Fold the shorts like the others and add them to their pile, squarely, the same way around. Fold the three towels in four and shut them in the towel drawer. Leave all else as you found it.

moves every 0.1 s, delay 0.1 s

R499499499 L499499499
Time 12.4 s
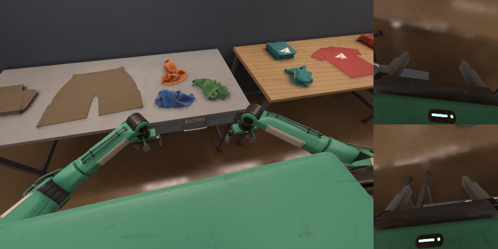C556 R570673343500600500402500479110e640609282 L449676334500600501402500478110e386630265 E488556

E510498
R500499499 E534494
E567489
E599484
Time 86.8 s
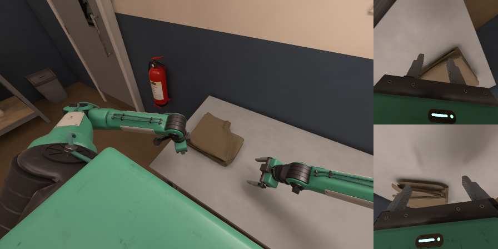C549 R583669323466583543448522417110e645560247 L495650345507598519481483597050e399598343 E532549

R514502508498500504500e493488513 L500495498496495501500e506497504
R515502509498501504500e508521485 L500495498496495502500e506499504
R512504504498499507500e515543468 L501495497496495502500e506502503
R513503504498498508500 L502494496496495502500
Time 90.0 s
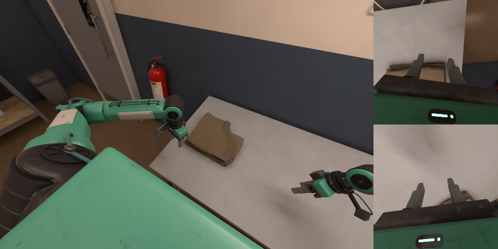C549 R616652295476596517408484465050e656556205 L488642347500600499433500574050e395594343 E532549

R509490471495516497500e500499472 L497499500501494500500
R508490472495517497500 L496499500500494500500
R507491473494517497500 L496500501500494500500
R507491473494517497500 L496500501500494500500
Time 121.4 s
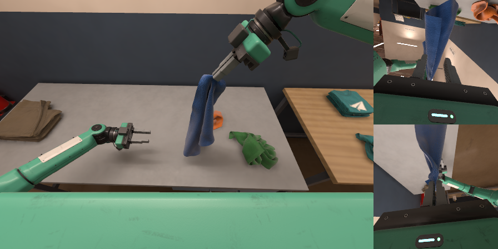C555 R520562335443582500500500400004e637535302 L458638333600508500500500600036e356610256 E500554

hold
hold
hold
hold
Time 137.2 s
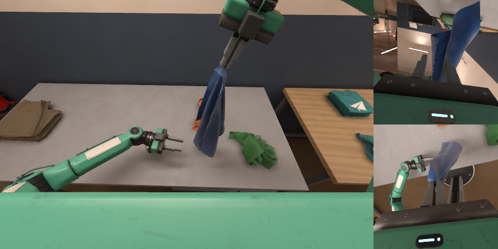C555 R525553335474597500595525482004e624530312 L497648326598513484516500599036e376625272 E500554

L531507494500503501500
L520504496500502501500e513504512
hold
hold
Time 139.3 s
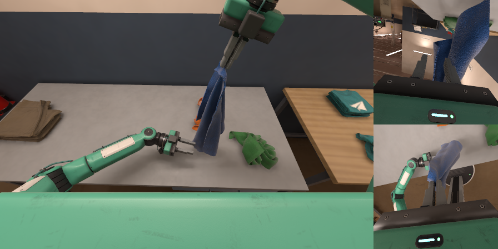C555 R525553335474597500595526482004e624530312 L509651324597514480521500598036e384629278 E500554

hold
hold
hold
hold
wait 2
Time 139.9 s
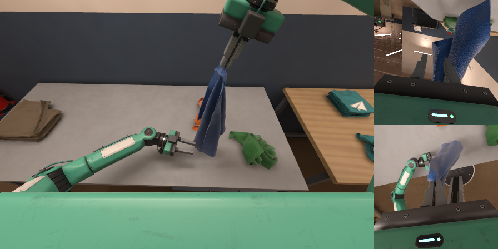C555 R525553335474597500595526482004e624530312 L509651324597514480521500598036e384629278 E500554

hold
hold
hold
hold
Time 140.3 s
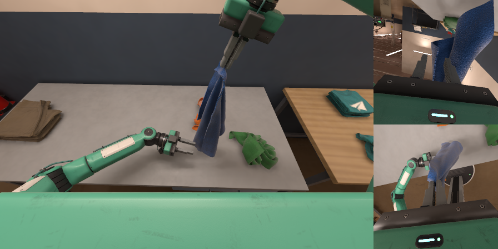C555 R525553335474597500595526482004e624530312 L509651324597514480521500598036e384629278 E500554

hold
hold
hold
L508500497
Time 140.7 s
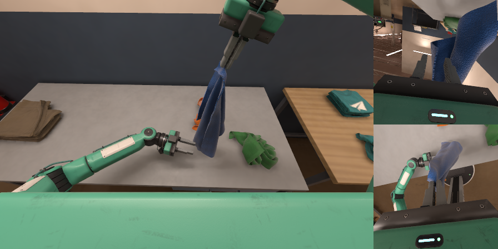C555 R525553335474597500595526482004e624530312 L509651324597514480521500598036e384629278 E500554

L516501495
L520502494
L519502494
L518502493
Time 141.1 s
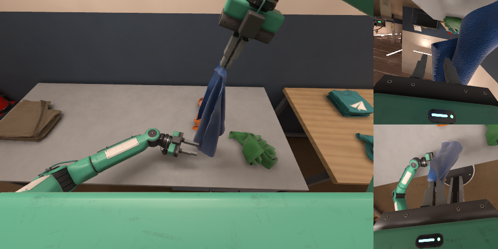C555 R525553335474597500595525482004e624530312 L514652323597514479521500598036e387631279 E500554

L519502493
L519502494e513504507
L517501494e512503507
L510501497e508502504
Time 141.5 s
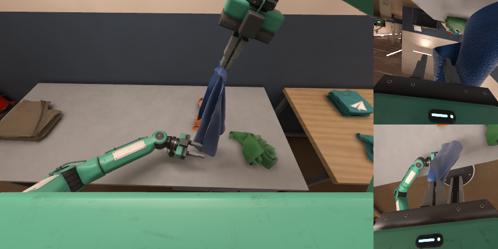C555 R525553335474597500595526482004e624530312 L523653320597514479521500598036e393634282 E500554

hold
L500499499
hold
hold
hold
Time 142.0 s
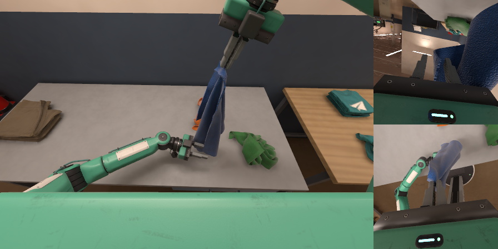C555 R525553335474597500595526482004e624530312 L525654320597514480521500598036e394634282 E500554

L499499499
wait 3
L500500499500500500464
hold
hold
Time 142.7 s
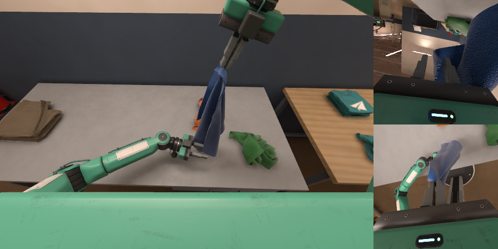C555 R525553335474597500595526482004e624530312 L525654320597514480521500598024e394634282 E500554

hold
hold
hold
hold
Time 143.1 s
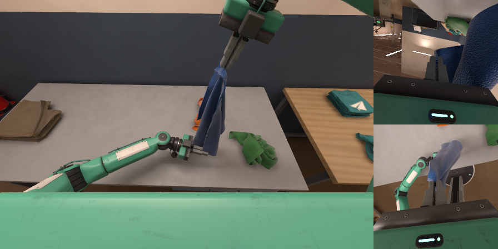C555 R525553335474597500595526482004e624530312 L525654320597514480521500598003e394634282 E500554

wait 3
L499499499
hold
hold
R499500499498505501500 L485494501501499504500
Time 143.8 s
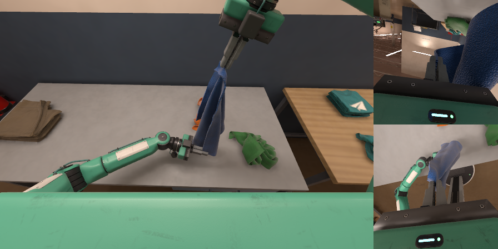C555 R525553335474597500595526482004e624530312 L525654320597514480521500598003e394634282 E500554

R499500499496511502500 L470490503501498508500
R498500498496514502500 L462488504502497509500
R497500498496514502500 L463487504502497509500e466470504
R497501498496514502500 L464487504501498509500e467468505
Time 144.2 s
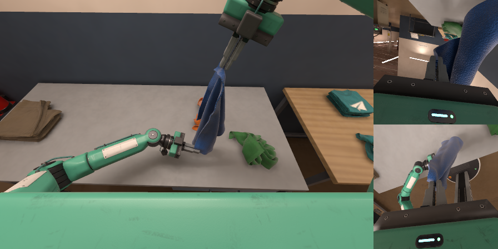C555 R525554335471596499589527464004e625530311 L511649322595527484516500599003e380623283 E500554

R498502499496514502500 L464487504501498509500
R497502499496513503500e503499497 L464487504502497510500
R497502498496513503500 L464487504502497510500
R497502498496513502500 L465486504501498509500
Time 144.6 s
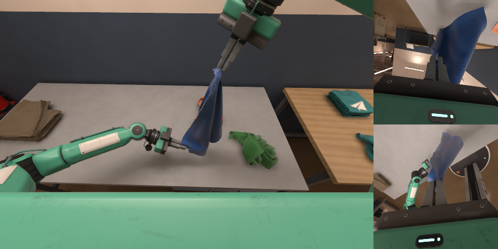C555 R523555335467595499579527445003e626530310 L495644324591540489512500599003e367609282 E500554

R497503499496513502500 L465486504501498509500
R496503499496511502500 L465485505501498509500
R496504499497509502500 L465485505501498509500e480470493
R496505499497509502500 L465484504501498509500
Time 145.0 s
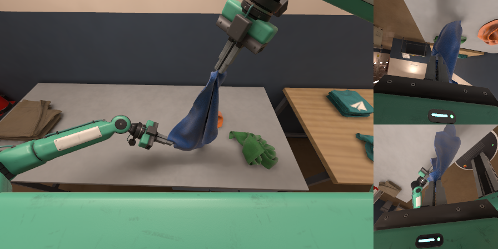C555 R522556335465594499569525432003e627530309 L482638326586551492510500600003e359600279 E500554

R495506499497509502500 L465484504500498509500
R494507499496508501500 L466483504500498508500
R493508499496508501500 L466483505500498508500
R493509499497508502500 L465483505501498509500
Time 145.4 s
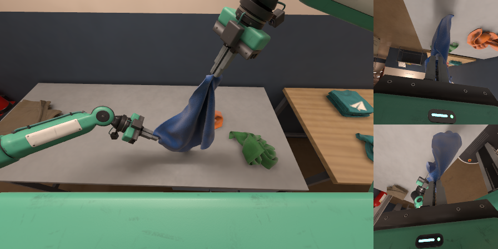C555 R519560335463593499558522422003e626531311 L465631328578563495506501600003e350586273 E500554

R493509499497508502500 L466483504501498509500
R493510500497508502500 L466483504500498509500
R491510500497509502500e495501504 L466483504500498509500
R490510500497509502500e495500504 L465483505501499509500
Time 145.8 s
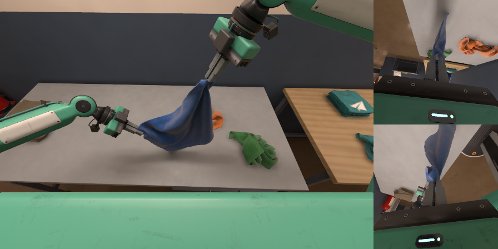C555 R515565336460592499547520414003e625533312 L450624330569573497503501600003e345577267 E500554

R490511500497508502500e494502505 L465483504501499509500
R491512500497508502500 L465483504500498509500
R490512499497508502500 L466483504500498509500
R489512499496508502500 L466483504500499509500
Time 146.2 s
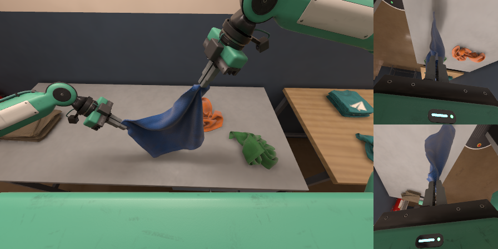C555 R511570336458591500537517409003e624533313 L436617332560580499501500600003e343571263 E500554

R487513499496508503500 L465484503500500510500
R485514500496508504500 L464484503500500511500
R484516499496507504500 L464484504500500511500
R482517499496507504500 L464483504501500511500
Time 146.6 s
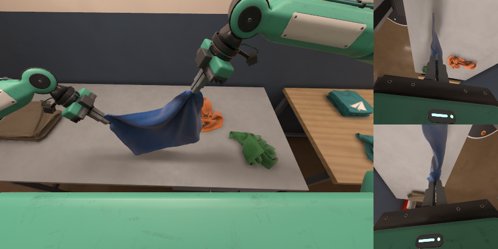C555 R505576337454589499526513404003e621536316 L421611334548588499501500600003e341566258 E500554

R480517499496508504500e487507510 L465483503501500511500
R478518500496508504500e487506510 L465484503500500511500
R477520500496507505500 L464484503500500511500
R476521500496507505500 L464484503500500511500
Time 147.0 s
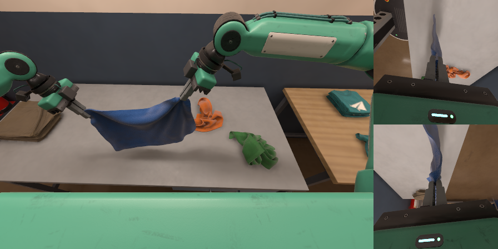C555 R495584337449586499514508401003e616539320 L405604336533594500501500600003e341563256 E500554

R476521500496508504500 L465484503500500511500
R475521500496508504500 L464483503500500511500
R476521500496507504500 L466484503500500510500e499493501
R485513499 L480490501500499507500e500494502
